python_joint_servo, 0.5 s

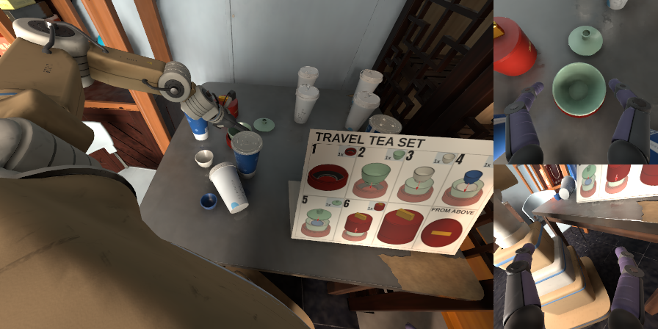R joints -19 55 -1 101 -64 37 120, 219 -240 779, 11 95 -27, 89 -22 -40, 126, tips 0 -74 146, 0 74 147. L joints 105 68 -124 112 -34 -28 -149, 493 412 832, 65 0 -76, 0 -100 0, 106, tips 0 62 146, 0 -61 147. Torso joints 424. Base. Camera 86 47 1286, 49 39 -78, 62 -78 0
right.servo_j([-0.329, 0.960, -0.020, 1.770, -1.122, 0.647, 2.089])
right.gripper.move(0.126)
right.move_thumb(0.000, -0.074, 0.146)
right.move_index(0.000, 0.074, 0.147)
left.servo_j([1.838, 1.195, -2.172, 1.948, -0.585, -0.493, -2.593])
left.gripper.move(0.106)
left.move_thumb(0.000, 0.062, 0.146)
left.move_index(0.000, -0.061, 0.147)
torso.move(0.424)
base.move(0.000, 0.000, 0.000)

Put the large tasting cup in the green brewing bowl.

right.servo_j([-0.327, 0.959, -0.022, 1.768, -1.122, 0.647, 2.088])
left.servo_j([1.911, 1.212, -2.120, 1.980, -0.719, -0.460, -2.537])
left.move_thumb(0.000, 0.061, 0.147)
left.move_index(0.000, -0.061, 0.146)
